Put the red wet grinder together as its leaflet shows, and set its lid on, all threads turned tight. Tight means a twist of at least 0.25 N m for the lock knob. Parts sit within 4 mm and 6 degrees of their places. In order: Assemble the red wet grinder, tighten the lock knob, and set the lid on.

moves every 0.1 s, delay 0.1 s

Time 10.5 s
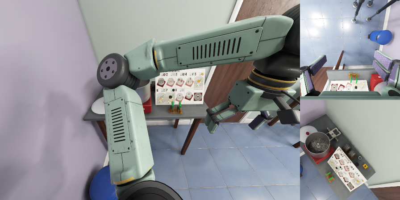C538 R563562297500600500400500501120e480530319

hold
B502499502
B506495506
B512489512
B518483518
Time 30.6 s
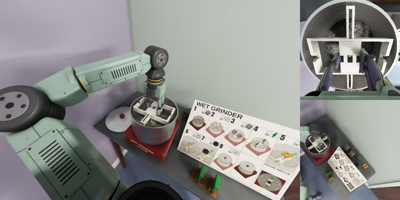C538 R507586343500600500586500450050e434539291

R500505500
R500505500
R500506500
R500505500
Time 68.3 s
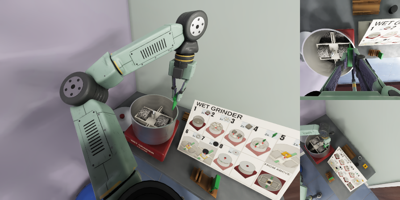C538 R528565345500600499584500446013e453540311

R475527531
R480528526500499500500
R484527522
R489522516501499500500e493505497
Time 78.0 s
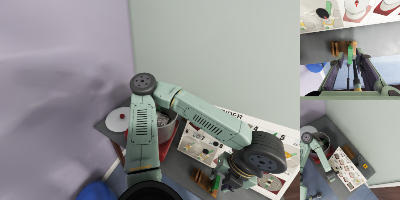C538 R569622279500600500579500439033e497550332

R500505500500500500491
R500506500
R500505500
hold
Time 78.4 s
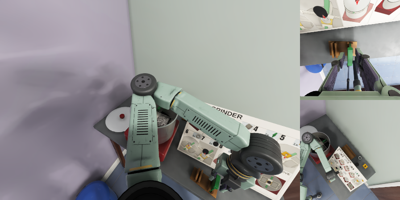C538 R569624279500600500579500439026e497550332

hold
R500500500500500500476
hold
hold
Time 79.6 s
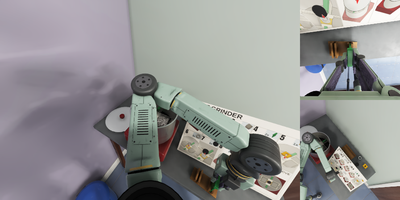C538 R569622279500600500579500439013e496549331

R497461502e494500499
R489458508e486509501
R479458514500499500500e472508499
R470461519500498501500e459499493
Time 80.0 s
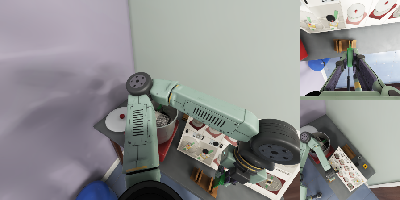C538 R566606281501600500579499439013e489550331

R466462522500498501500e452492486
R464463524500498501500e452495484
R463463525500498501500e456501485
R464464525500498501500e459498482
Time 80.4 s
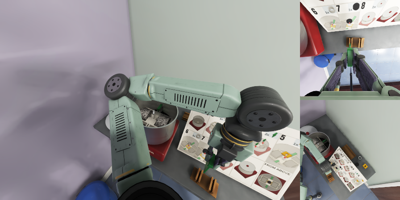C538 R553590289501600500581499441013e470549326

R465464525500498501500e457487473
R465463525501498501500e460484470
R465463526501498501500e463484468
R464465528500498501500e467487469
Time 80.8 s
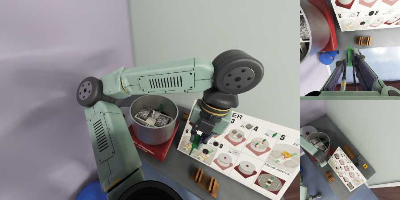C538 R540577298501600500582499443013e457546317

R463469529500498501500e469488467
R460476529500498501500e470492467
R456485530500498501500e468492461
R452494531501498501500e467493456
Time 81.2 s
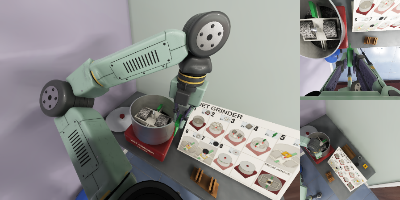C538 R525564310500600500584500445013e444542305

R453504529501498500500e471496457
R457514526501498500500e474504464
R462523522e479507470
R471530517501499501500e484507475
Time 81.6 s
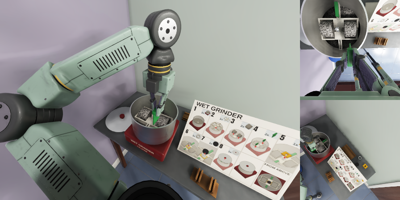C538 R505566323500600500585500448013e429542285

R481531511500498501500e488508483
R490529506e491512493
R495525503
R498518501
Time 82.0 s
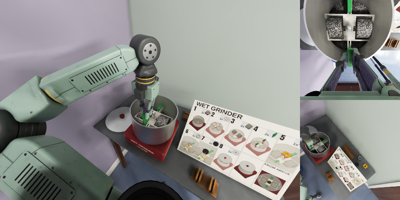C538 R497577326500600500586500449013e426545281

R500511500
R500505500
R500502500
hold
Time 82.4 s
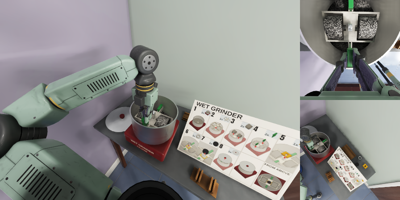C538 R497582327499600500586501449013e424548281

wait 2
R500501500
R501503500501501500500
R501504500
R500505500
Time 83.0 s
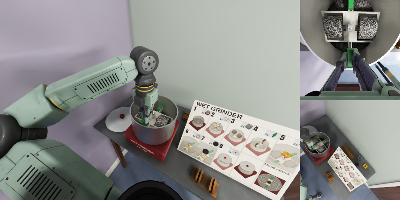C538 R497583327500600500586501449013e424548281

R499505500
R500506500
R500505500
R500505500
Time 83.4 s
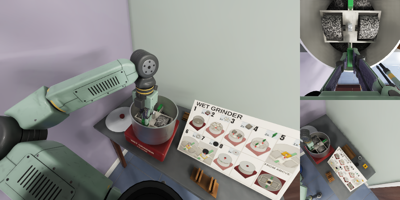C538 R497585327499600501586501449013e424549281

R500505500
R500506500
R500506500
R500506500
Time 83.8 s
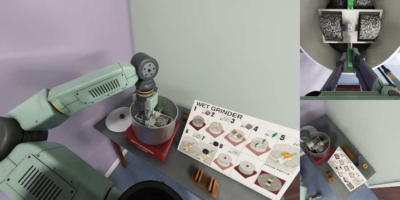C538 R497588327499600501586501448013e423551281

R500505500
R500505500
R500505500
R500506500
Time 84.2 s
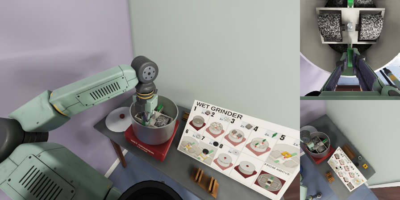C538 R497590327499600501586501449013e423552281

R501506500
R501505500
R500505500500499500500
R500506500
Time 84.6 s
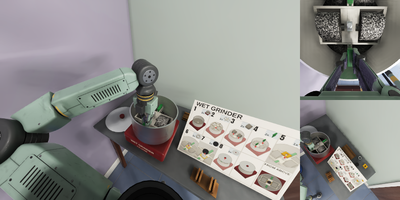C538 R497592327499600501586501449013e422553281

R500506500
R500505500
R500505500
R500505500
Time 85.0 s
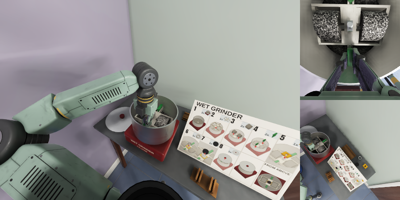C538 R497595327499600501586501449013e422554281

R500506500
R500506500
R500504500
hold
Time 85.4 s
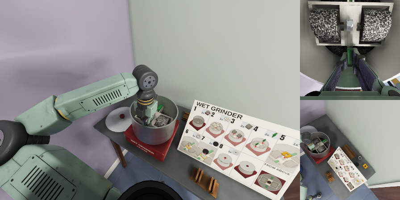C538 R497597327499600501586501449013e422555281

R501501500
hold
hold
R500501500500500500515
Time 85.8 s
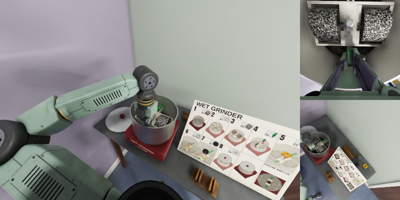C538 R497597327499600501586501449013e422555281

hold
hold
hold
hold
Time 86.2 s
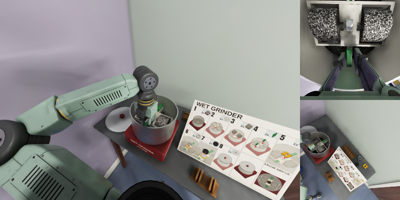C538 R497597327499600501586501449028e422555281

hold
hold
hold
hold
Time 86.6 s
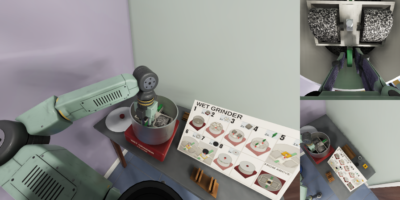C538 R497597327499600501586501449028e422555281

R500490500
R500478500
R500467500
R500462499
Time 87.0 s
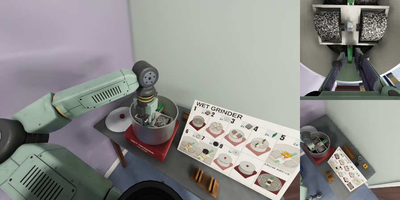C538 R497590327499600501586501449028e423551281

R500462500
R500467500
R500475500
R500483500
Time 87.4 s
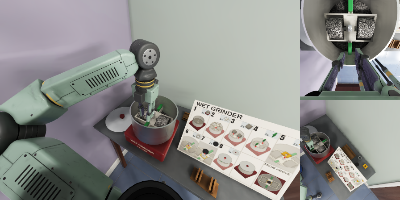C538 R497576327499600501586501449028e426544280

R500492500
R500497500
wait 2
B501497500
B502490500
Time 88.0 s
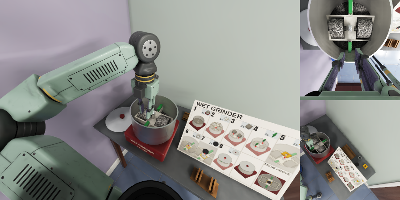C538 R497574327499600501586501449028e426543281

B505480501
B506473501
B506474501
B505480501
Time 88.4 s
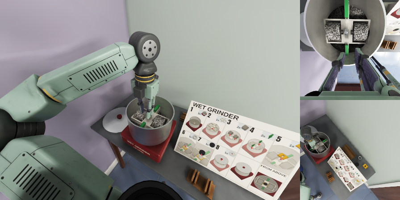C538 R497574327499600501586501449028e427543281

hold
hold
hold
hold
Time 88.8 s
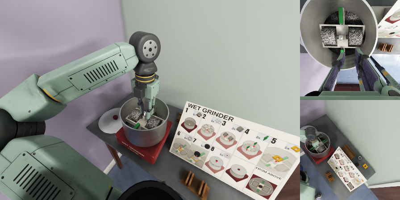C538 R497574327499600501586501449028e426543280

hold
hold
hold
R504491501500502500529
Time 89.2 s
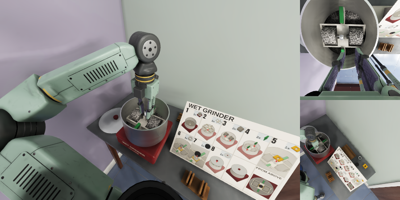C538 R497574327499600501586501449028e426543280

R510483503500505500500
R522481508500509500500
R534485512500511501500
R545489516500513501500
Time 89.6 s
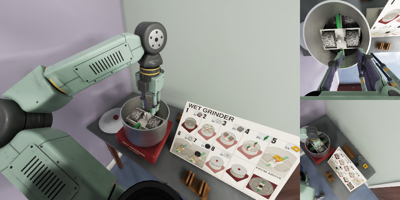C538 R503568329499600501581501442046e430540284

R550494517501514500500
R552496519501514500500
R552497519501514500500
R554496520501515500500
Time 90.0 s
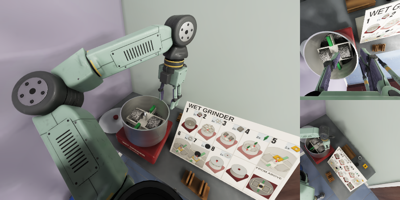C538 R523565336498600501569502427057e444534299

R553496520501515500500
R553496520501515500500
R552497518501514499500
R554500516501514499500
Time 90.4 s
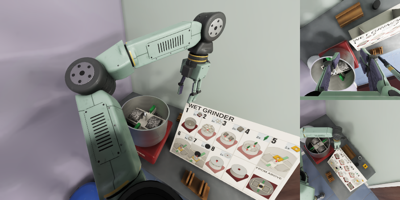C538 R548563345498600502550503413057e468531315

R554505514501514499500
R553513512501515500500
R551519509501515500500
R549525505501515499500
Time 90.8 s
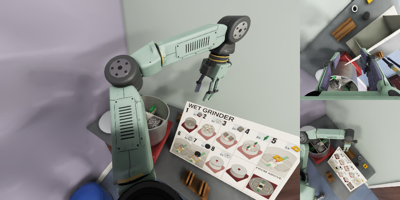C538 R569567349498600503531503405057e488533323

R549530503501515499500
R546534501501514499500
R544536500501515500500
R542538499501515499500
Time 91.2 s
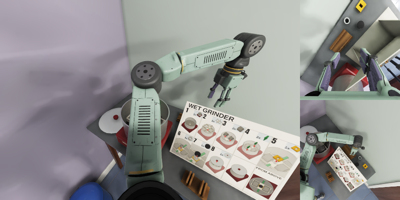C538 R586578350499600504514504401057e500538327

R541538498501514499500
R541540497501514499500
R541541496501515499500
R538541496501515499500
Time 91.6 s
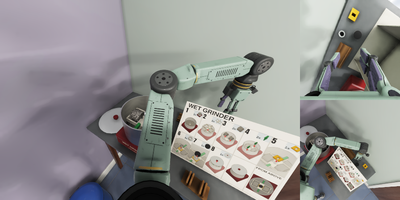C538 R605595349500600505491505401057e517548330

R539542496500515499500
R538541496500514500500
R537541496501514500500
R536540496501514499500
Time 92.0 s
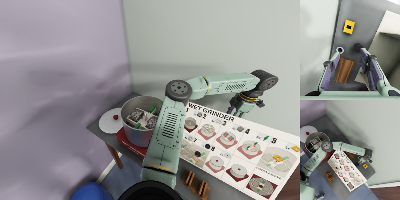C538 R621612347500600505470505405057e532558329

R531536496501512499500
R519523497501508499500
R507509499
hold
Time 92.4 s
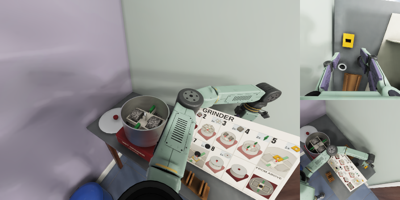C538 R630622346502600506459506409057e540564327

hold
hold
Re500490498
Re501479495
